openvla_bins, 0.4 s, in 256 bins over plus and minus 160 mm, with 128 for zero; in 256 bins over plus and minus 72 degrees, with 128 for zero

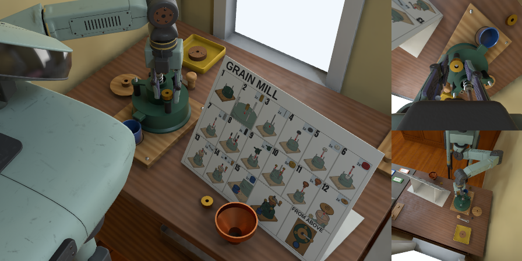R -72 -96 1268, 1 69 73, -100 -6 7, 36. Base. Camera 1004, -1 -68 -73

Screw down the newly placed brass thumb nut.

128 128 127 128 65 62 76 128 128 128
